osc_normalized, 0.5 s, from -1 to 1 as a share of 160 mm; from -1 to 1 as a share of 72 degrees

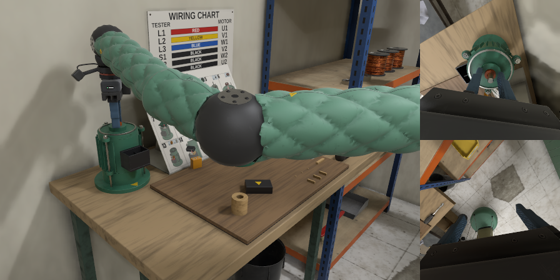R 686 -276 1133, 0 0 -100, 0 -100 0, 110. L 628 947 985, 0 0 -100, 99 -15 0, 34. Base. Camera -301 958 1296, 89 -27 -38, -29 -96 0

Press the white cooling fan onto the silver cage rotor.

[-0.001, -0.002, 0.000, 0.000, 0.000, 0.000, -1.00, 0.038, -0.289, 0.298, -0.001, 0.001, 0.011, 0.39, 0.000, 0.000, 0.000]
